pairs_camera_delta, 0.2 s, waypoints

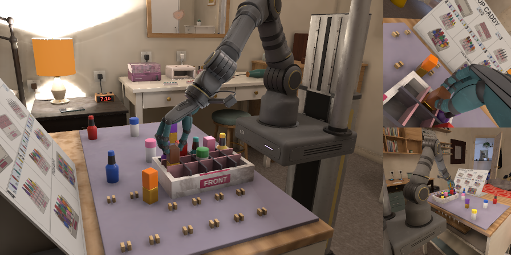R -38 46 723, -8 95 30, -90 6 -43, 21, tips 13 28 105, 19 62 107, 3 62 108. Base. Camera 377, 2 -95 -32

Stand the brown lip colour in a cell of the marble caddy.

position x=-1 y=+8 z=+3 grip=-15 thumb thumb_x=+0 thumb_y=+6 thumb_z=-2 index index_x=+0 index_y=-3 index_z=-1 middle middle_x=+0 middle_y=-3 middle_z=-1 | base forward=+0 left=+0 turn_left=+0.0
